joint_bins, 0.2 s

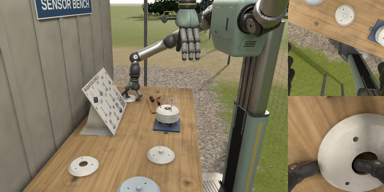R joints 46 41 -61 59 -65 -29 130, 571 -383 5, 8 -6 -99, 79 -60 10, 49, tips 0 -34 130, 23 98 133, 0 32 131, -23 103 129. L joints 156 51 -140 113 -84 36 -134, 448 352 496, 0 0 -100, 0 -100 0, 126, tips 0 76 145, 23 -74 147, 0 -74 147, -23 -74 147. Torso joints 938. Base. Camera 720 1159 660, -14 -92 -38, -99 15 0

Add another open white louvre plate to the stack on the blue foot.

128 127 128 126 129 128 127 77 128 134 127 128 128 128 128 122 127 128 128 128 128 128 128 128 128 128 128 255 128 128 128 128 128 128 128 128 128 128 128 128 128 128 128 128
